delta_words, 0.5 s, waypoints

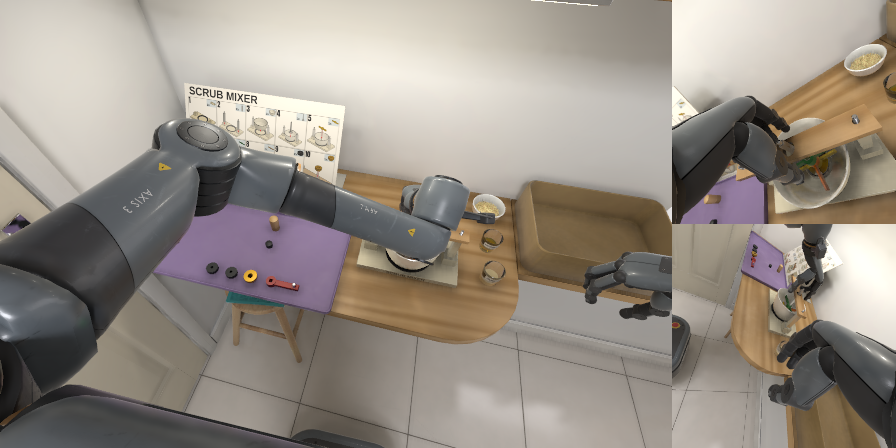R 470 528 233, 1 100 0, -77 1 64, 35, tips 17 21 123, 26 72 125, 6 73 124, -13 41 67. L 178 577 440, -2 100 0, -3 0 -100, 42, tips 17 -10 126, 27 -86 128, 6 -51 104, -13 -42 60. Base. Head 11 53. Camera 711, 0 80 61, 100 0 0

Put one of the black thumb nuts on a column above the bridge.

R right 0 open 1t500500500i500500500m500500500r500500500 L right 0 open 54t500523496i502481496m500444521r500502506 B500500500 E499500
